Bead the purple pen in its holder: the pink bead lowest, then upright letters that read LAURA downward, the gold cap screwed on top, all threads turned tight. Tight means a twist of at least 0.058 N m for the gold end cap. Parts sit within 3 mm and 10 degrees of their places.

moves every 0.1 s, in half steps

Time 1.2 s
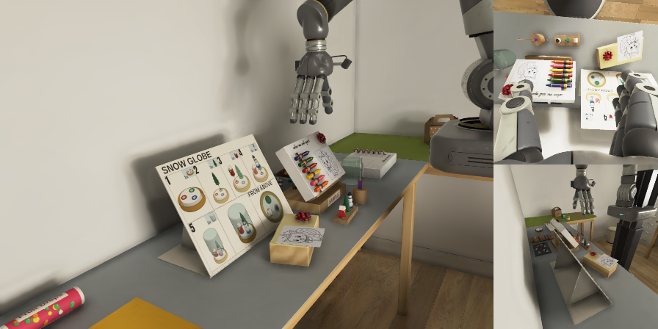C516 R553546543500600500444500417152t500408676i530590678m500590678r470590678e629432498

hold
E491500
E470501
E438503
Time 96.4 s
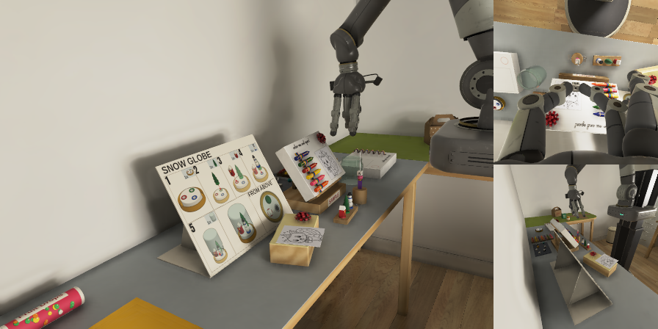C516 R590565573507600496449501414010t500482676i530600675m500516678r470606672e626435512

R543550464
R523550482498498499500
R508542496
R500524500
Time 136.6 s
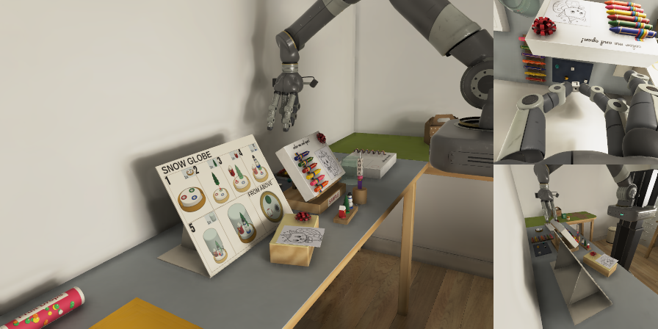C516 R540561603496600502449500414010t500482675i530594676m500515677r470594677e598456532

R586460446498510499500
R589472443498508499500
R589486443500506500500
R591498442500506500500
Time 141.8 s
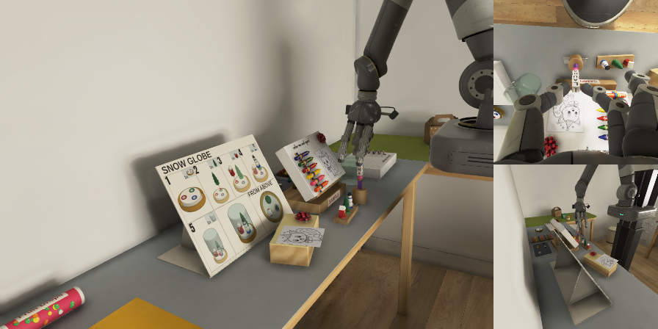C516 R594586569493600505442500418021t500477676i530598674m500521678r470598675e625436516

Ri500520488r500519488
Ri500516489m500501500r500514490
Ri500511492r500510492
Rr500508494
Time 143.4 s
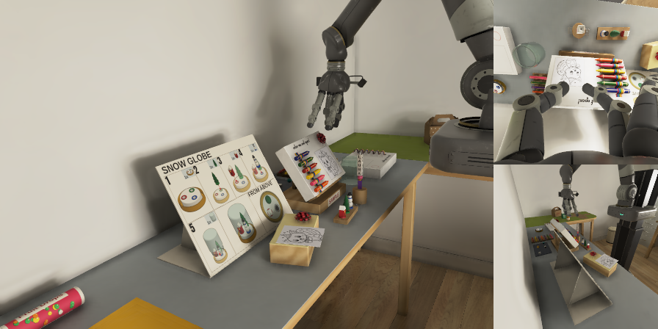C516 R572561586496600503447500415023t500476676i530622660m500522678r470624657e620438516

R408480570500492497500
R407500571498492499500
R408518570498492499500
R411536569500492497500
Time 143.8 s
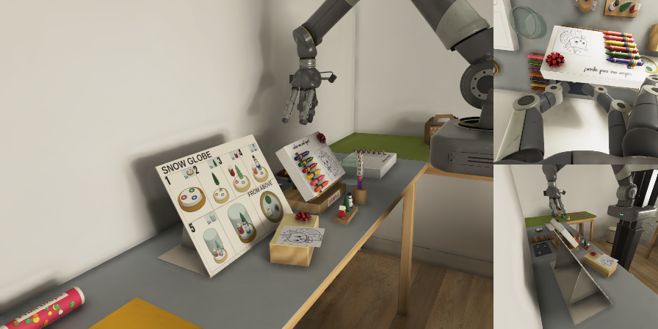C516 R551560602499600500452499412023t500476676i530622660m500522678r470624657e605450529

R415550564501492498500
R420564561500492500500e435592557
R427572558500490500500
R434584554502488501500
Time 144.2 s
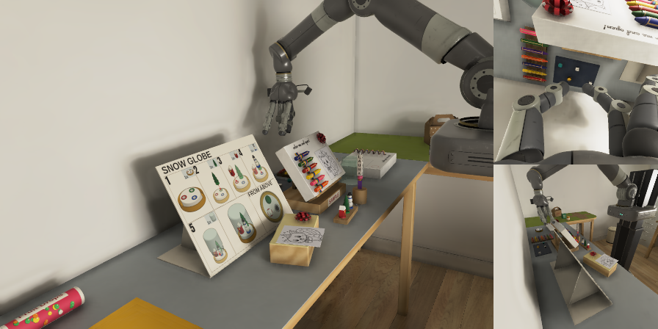C516 R534573615501600499458499409023t500476676i530622660m500522678r470624657e590471542

R445594547502484501500
R457602540502480501500
R466608534503478502500
R476610527503476502500
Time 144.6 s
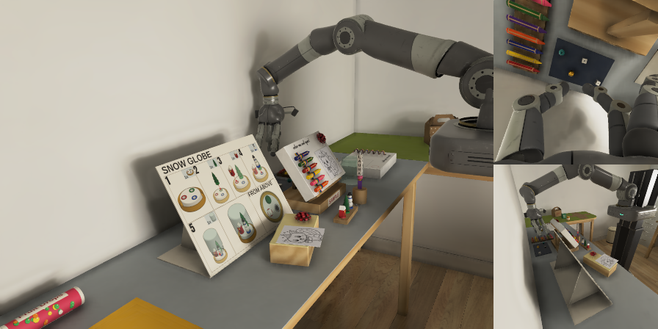C516 R523595624502600499471499404023t500476676i530622660m500522678r470624657e583495553

R483606520502474504500
R491586513502478504500
R496560509502484504500
R499528504
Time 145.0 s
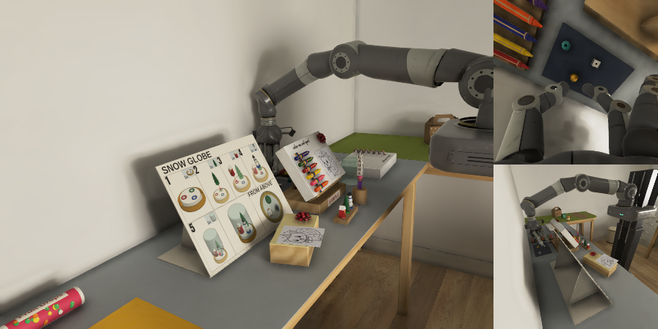C516 R521613627501600500487500401023t500476676i530622660m500522678r470624657e582511557

hold
hold
R500500500
hold
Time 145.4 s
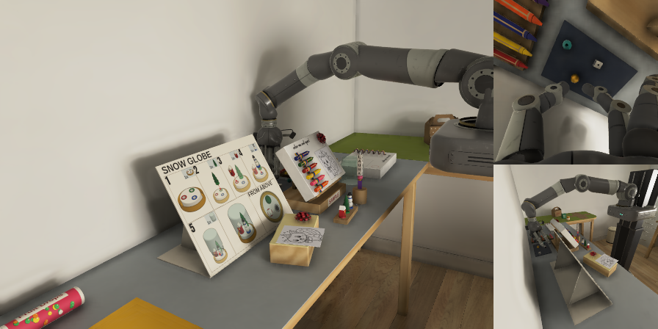C516 R521614627500600500487500401023t500476676i530622660m500522678r470624657e582511557

R500506500
R500518500
R500530500
R499538502
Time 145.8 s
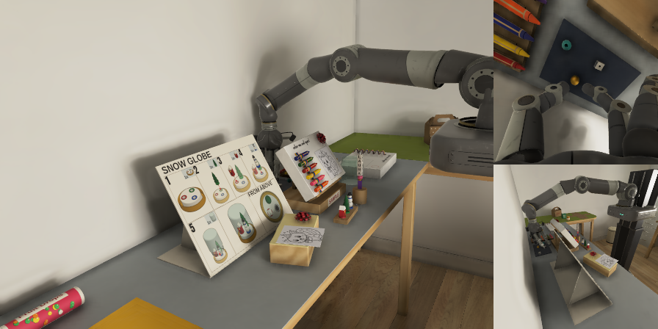C516 R521618627500600500487500401023t500476676i530622660m500522678r470624657e582514558

R500538500
R500528500500498500500
R500516500
hold
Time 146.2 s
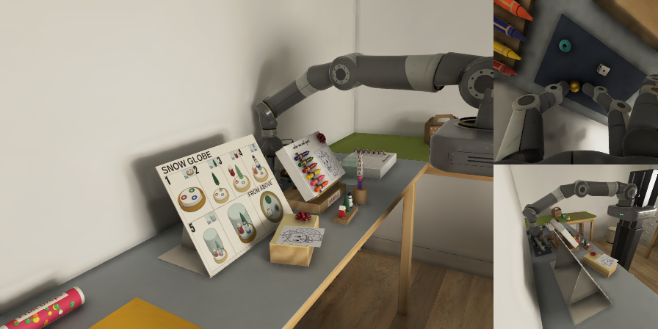C516 R521624627500600500488500401023t500476676i530622660m500522678r470624657e582519558

R500502500
hold
Rt500504500i500503497m500495500
hold
Rm500495500
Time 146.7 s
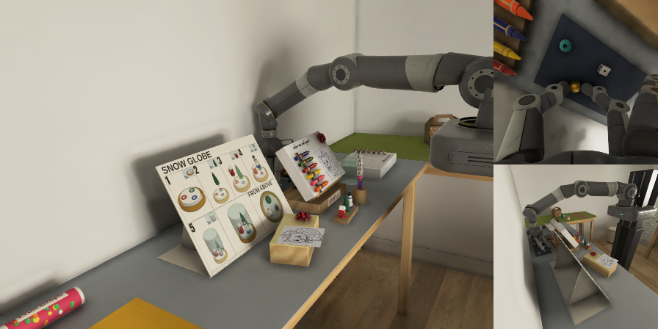C516 R521624627500600500488500401019t500477676i530621660m500519678r470624657e582519558

Rt500504500m500495500
Rt500502499i500503497m500496498
Rt500506498i500500499m500490496r500497502
Rt500511496i500497503m500484493r500493506
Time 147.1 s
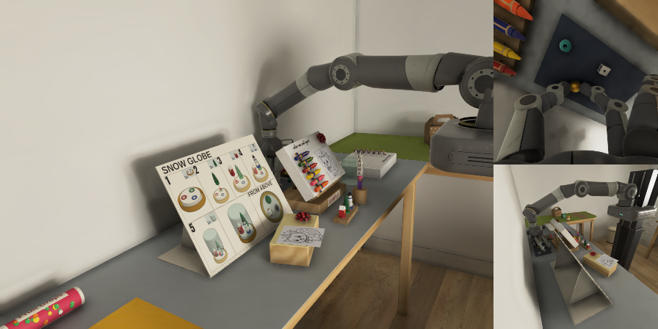C516 R521624627500600500488500401016t500478676i530620661m500517678r470623658e582519558

Ri500494505r500493506
Rt500512496i500494505m500485494r500492506
Ri500493505r500492506
Ri500494504r500492506
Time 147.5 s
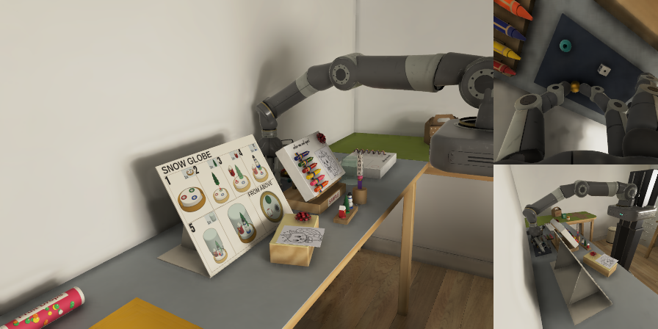C516 R521624627500600500488500401014t500479676i530612667m500516677r470614666e582519558

Ri500496503r500492505
Ri500495503r500493504
R500492500
R500474500i500498501r500494503
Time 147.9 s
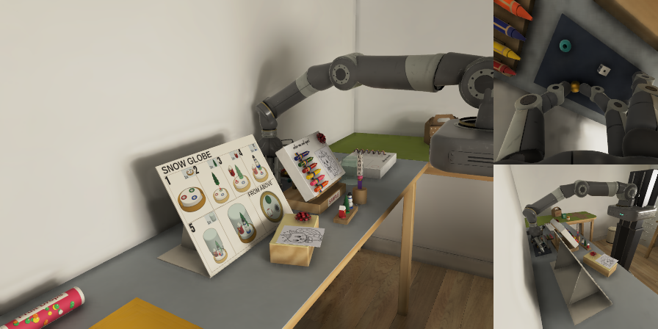C516 R521624627500600500488500401014t500479676i530606672m500516677r470605671e582519558

R500448500500502500500i500497501r500493503
R500426500500504500500
R498410499500506500500i500496502r500494503
R501402496500510497500i500494503r500496502
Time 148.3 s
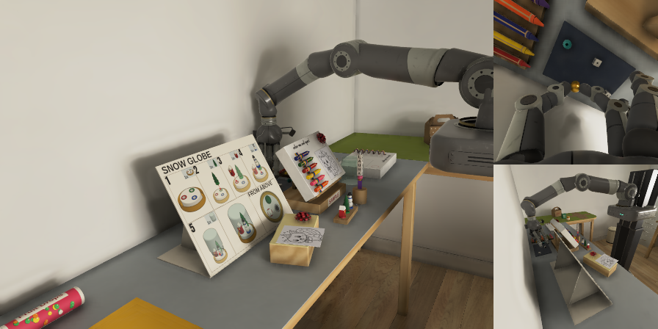C516 R520609627500600500485500401014t500479676i530602673m500516677r470598675e582507557

R503398492500510497500
R507400490498510499500e505438479
R515400486498508499500i500497501e506432475
R522404479500506497500
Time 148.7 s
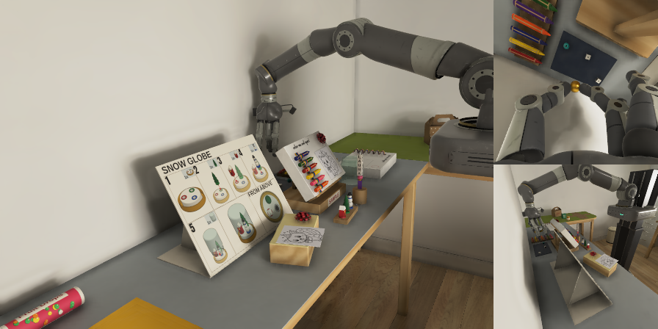C516 R522587625500600500478500402014t500479676i530597676m500516677r470595676e584492552

R528406471498502496500
R538414463498498496500
R549422459498496496500
R558432453498494496500
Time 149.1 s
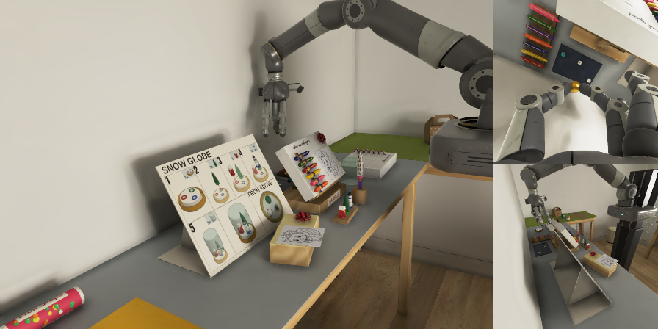C516 R530568617502600500478500402014t500479676i530595676m500516677r470595676e590473544

R564442448498492496500
R571454442500490497500
R575466440500488497500
R579476438498488499500
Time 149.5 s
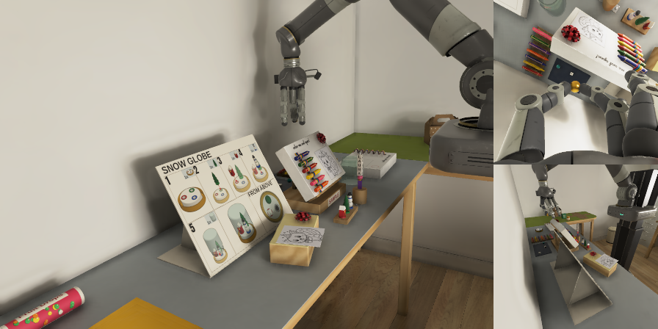C516 R546557605503600500485501401014t500479676i530595676m500516677r470595676e601454533

R581488438498486499500
R581496438498486499500
R581504438498486499500
R580510439500486500500
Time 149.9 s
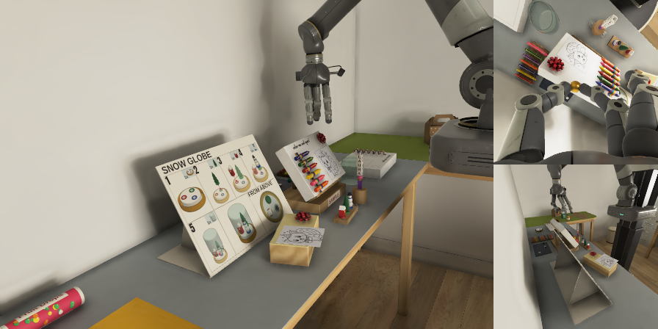C516 R563556592503600501496501400014t500479676i530595676m500516677r470595676e615441522

R580516439499486502500
R580520439497486500500
R581526442497484500500
R577530444499484502500
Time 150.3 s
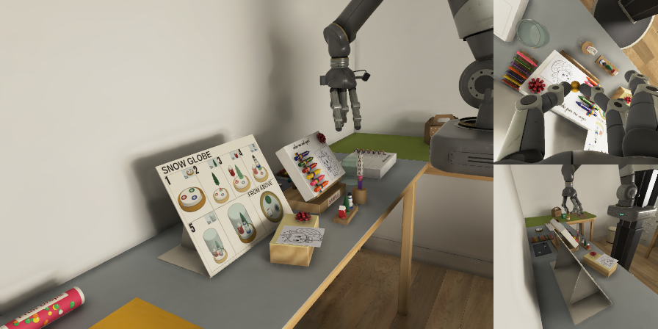C516 R581561579501600500507500400014t500479676i530595676m500516677r470595676e627434513

R569536448499486502500
R556544459500490500500
R535548476498494499500
R514546490
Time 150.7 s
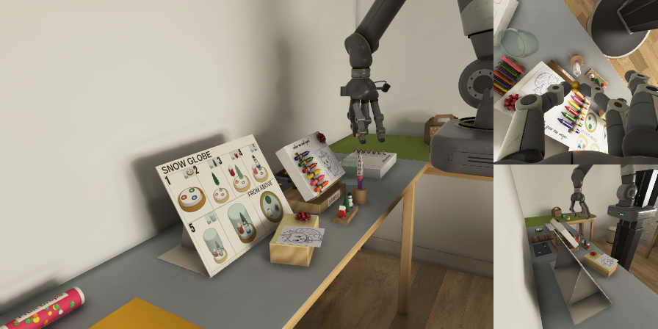C516 R593570570500600500515500401014t500479676i530595676m500516677r470595676e632433510

R504534498
hold
hold
hold
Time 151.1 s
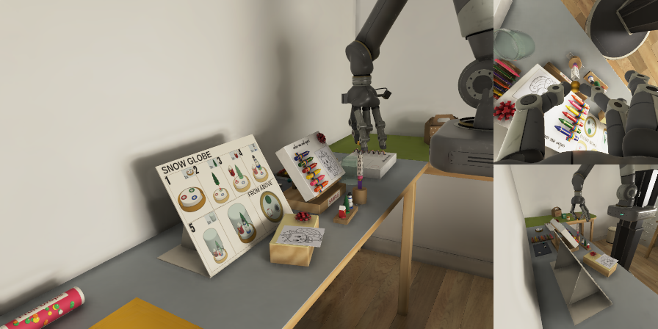C516 R594574569500600500515500401014t500479676i530595676m500516677r470595676e630434512

R499500502
hold
hold
R500504500
